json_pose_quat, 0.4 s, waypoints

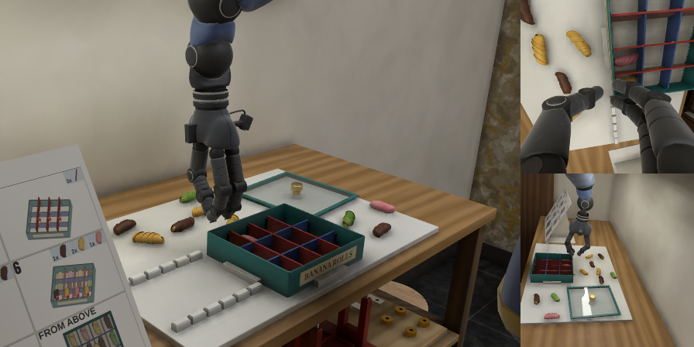R 727 6 91, -10 1 -100, -98 16 10, 12, tips 0 -18 176, 15 17 178, -15 16 178. Base. Camera -30 718 533, 63 -69 -34, -72 -69 5
{"arm": {"position": [0.727, 0.006, 0.091], "rotation": [0.034, 0.646, -0.762, -0.035], "gripper": 0.012, "thumb": [0.000, -0.018, 0.176], "index": [0.015, 0.017, 0.178], "middle": [-0.015, 0.016, 0.178]}, "base": [0.000, 0.000, 0.000]}

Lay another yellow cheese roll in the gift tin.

{"arm": {"position": [0.752, 0.027, 0.091], "rotation": [0.045, 0.871, -0.489, -0.017], "gripper": 0.013, "middle": [-0.015, 0.017, 0.178]}}
